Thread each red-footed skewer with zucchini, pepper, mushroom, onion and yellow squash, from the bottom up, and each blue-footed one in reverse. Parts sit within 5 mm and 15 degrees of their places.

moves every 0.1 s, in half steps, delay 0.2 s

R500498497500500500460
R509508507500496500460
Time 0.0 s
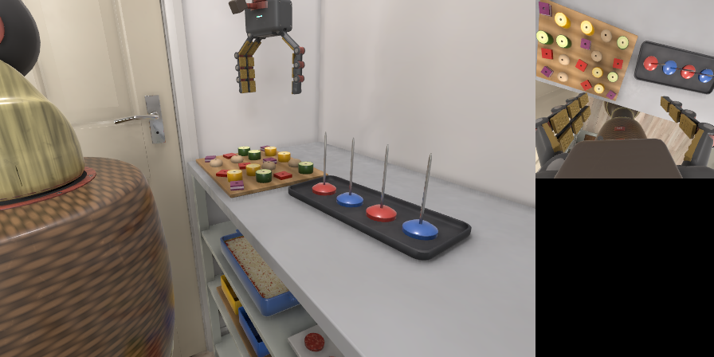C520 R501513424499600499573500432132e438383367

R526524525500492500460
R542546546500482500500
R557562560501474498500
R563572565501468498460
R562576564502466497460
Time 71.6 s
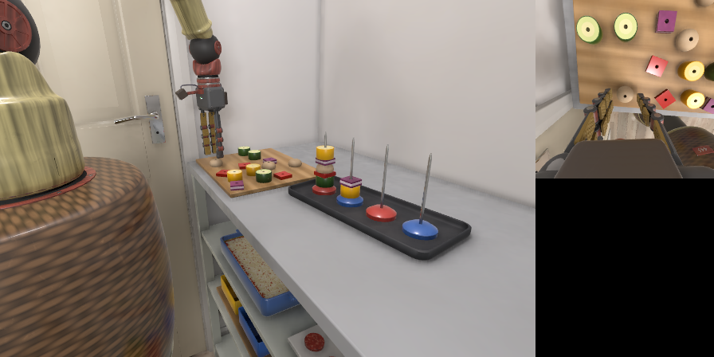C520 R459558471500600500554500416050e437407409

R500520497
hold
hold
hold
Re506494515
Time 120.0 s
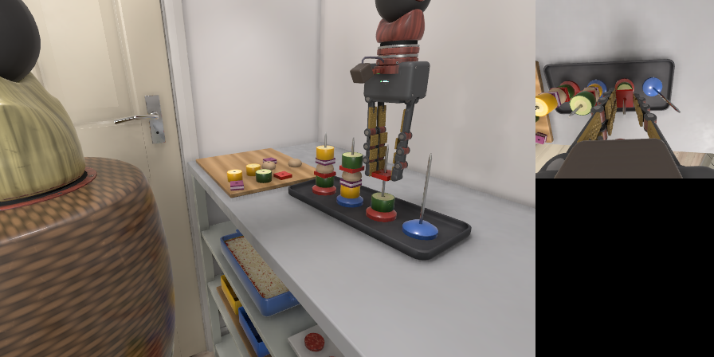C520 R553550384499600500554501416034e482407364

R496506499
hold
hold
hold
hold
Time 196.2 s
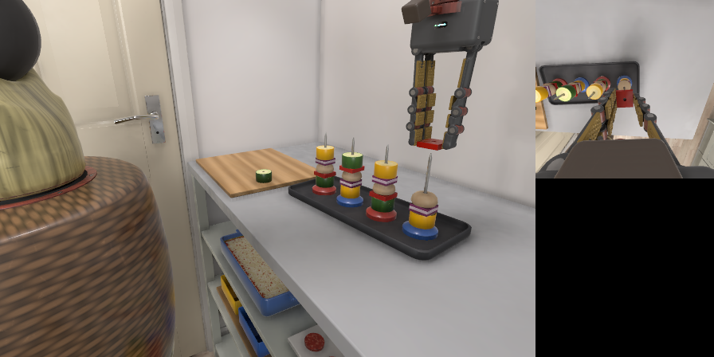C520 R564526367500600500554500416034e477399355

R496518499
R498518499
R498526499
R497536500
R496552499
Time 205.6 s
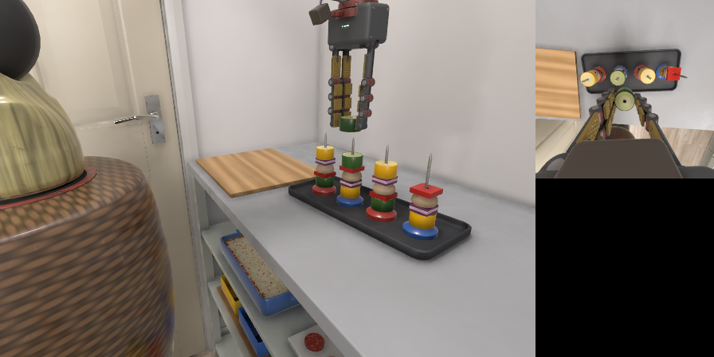C520 R542523388499600501554501416038e463392361

R579504420
R565508431
R548510449
R525506471
hold
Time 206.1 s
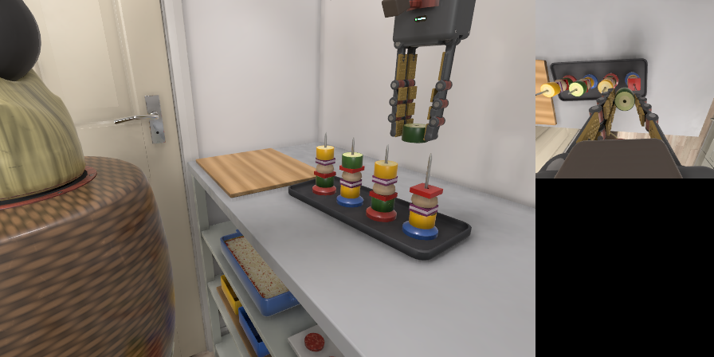C520 R560524370499600501554502416038e474397356

hold
hold
hold
hold
hold
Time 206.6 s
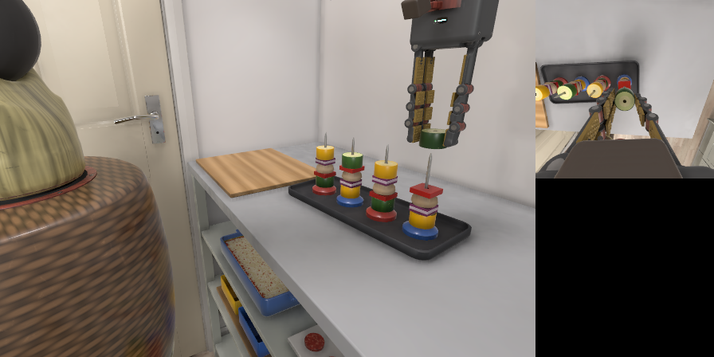C520 R563525367500600500554500416038e476399355

R496496502
hold
hold
R497498500
hold
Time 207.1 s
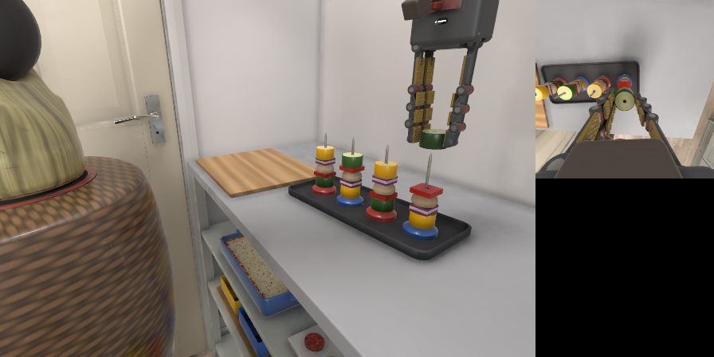C520 R563525367500600500554500416038e476399355

hold
R496506499
R494514501
R494522501
R497526500
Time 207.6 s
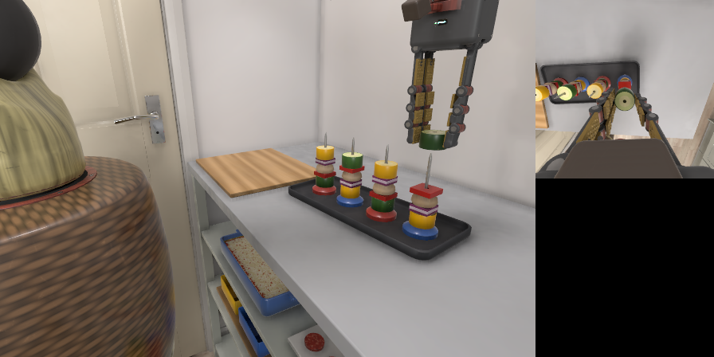C520 R563527367500600500554501416038e477399355

R497542500
R498558499498500499514
R496560499
R497548500
R497524500501500498500
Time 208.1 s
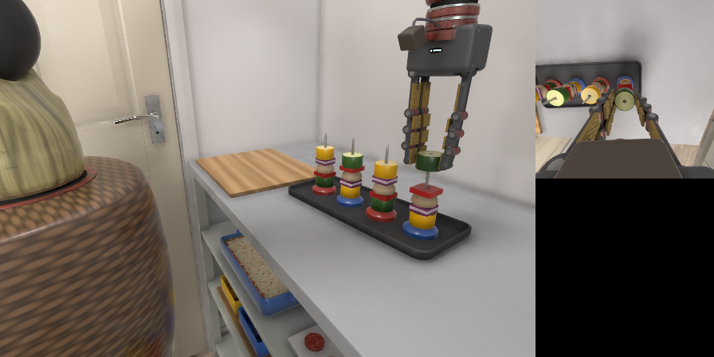C520 R563538367499600500554500416038e482404356

hold
hold
R496496499
hold
hold
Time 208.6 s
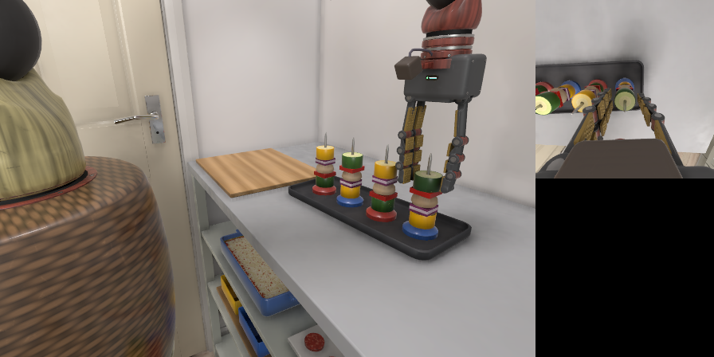C520 R563543367500600500554500416052e484406356

hold
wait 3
R497494500
hold
hold
hold
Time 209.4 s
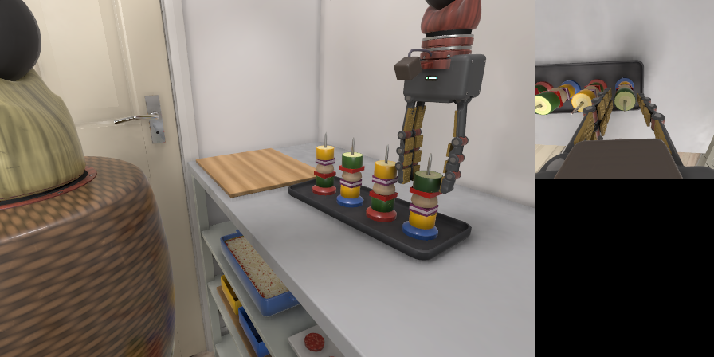C520 R563543367500600500554500416052e483406356

R496474499
R496448499500500500528
R496416499
R488404499
R475398496
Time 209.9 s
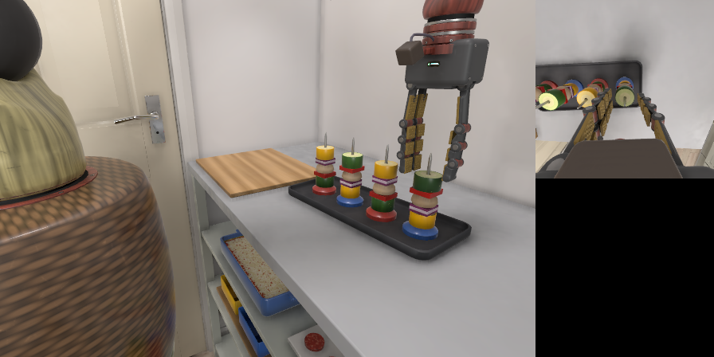C520 R563537367500600500554500416052e481404355

R455406492
R432422489
R416438484
R406452484
R407460482
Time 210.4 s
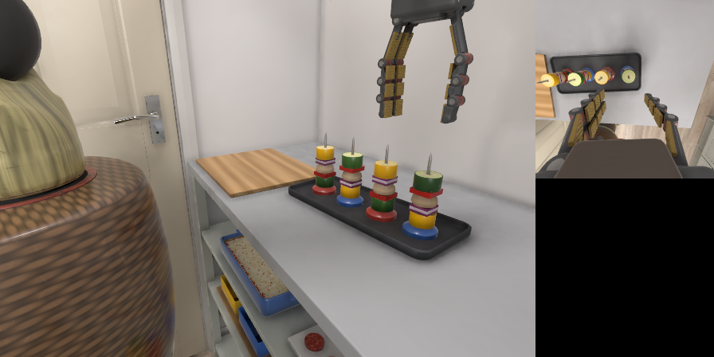C520 R551514365501600500554500416080e461390353

R420470485
R439478490
R465488496
hold
hold
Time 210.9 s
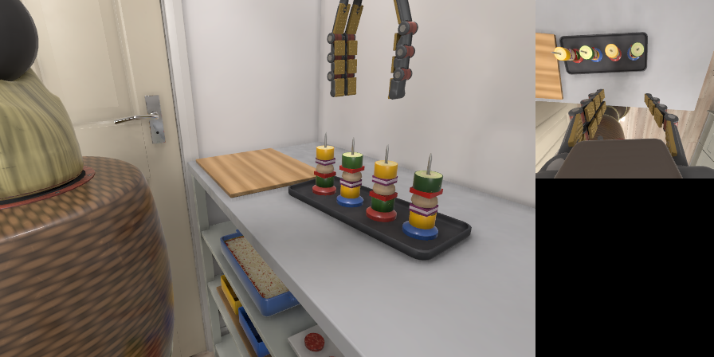C520 R534507362501600500554500416080e444384350

hold
hold
hold
hold
R496498499
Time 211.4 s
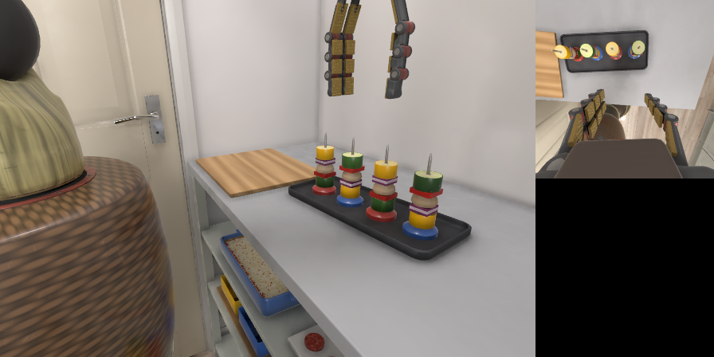C520 R534507362500600500554500416080e444384350

hold
hold
hold
hold
hold
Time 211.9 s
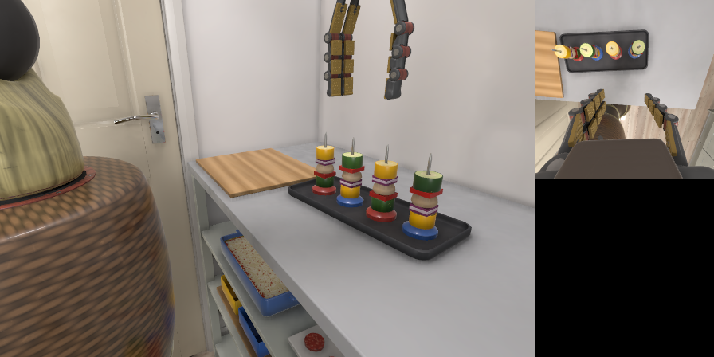C520 R534507362500600500554500416080e445384350

R497496500
hold
hold
hold
hold
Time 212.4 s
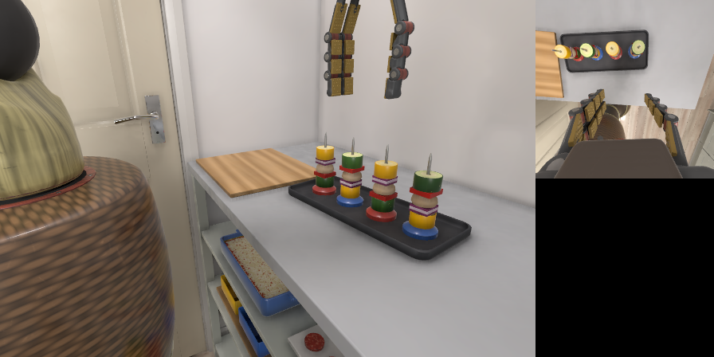C520 R534507362500600500554500416080e445384350

done
